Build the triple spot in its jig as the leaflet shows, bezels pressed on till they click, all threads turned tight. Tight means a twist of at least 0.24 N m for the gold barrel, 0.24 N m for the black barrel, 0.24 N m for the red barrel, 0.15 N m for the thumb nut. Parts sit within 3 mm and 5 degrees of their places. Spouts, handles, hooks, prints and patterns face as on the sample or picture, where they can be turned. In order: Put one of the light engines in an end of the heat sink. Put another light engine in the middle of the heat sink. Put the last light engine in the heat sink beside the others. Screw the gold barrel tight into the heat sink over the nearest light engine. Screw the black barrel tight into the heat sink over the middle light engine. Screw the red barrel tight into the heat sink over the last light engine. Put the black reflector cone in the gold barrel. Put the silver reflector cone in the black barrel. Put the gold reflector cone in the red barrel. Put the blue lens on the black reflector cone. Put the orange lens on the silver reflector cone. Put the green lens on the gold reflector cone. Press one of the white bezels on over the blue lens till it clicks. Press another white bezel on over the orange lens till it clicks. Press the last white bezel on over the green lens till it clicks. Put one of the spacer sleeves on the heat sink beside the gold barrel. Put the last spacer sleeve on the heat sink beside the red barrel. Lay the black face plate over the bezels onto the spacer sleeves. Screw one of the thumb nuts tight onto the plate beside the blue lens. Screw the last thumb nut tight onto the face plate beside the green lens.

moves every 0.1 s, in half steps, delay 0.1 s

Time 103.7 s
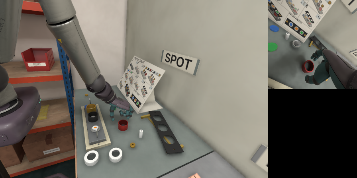C525 R492603375499600500592501539062t515509624i523585625m507585625r490540566l479539560e448474325

R506500500
hold
hold
hold
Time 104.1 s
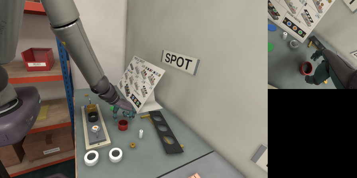C525 R493603375500600500592500539062t515509624i523585625m507585625r490540566l479539560e449474324

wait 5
R498498499
hold
hold
R498514499501498498500
R498528499
R498540499
R499540497t500506500i500495500m500495500
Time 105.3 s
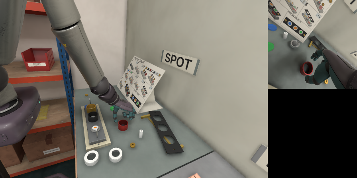C525 R493605375500600500592500540062t515509624i523585625m507585625r490540566l479539560e451476323

R498530499
R498518499t500505500i500495500m500495500
Rt500504500i500495500m500495500
R498502499t500504500i500495500m500495500
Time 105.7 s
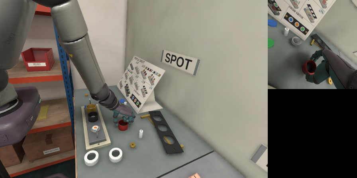C525 R493611375500600500592500540051t515514624i523579625m507579626r490540566l479539560e456482322

Rt500499500i501500500m500499500
Rt501508500i500497500m500497499r500500499l500500499
Rt501517498i499494499m499493498r500500497l500500497
R496498499500498500500t502523496i499490498m499490497l501500497
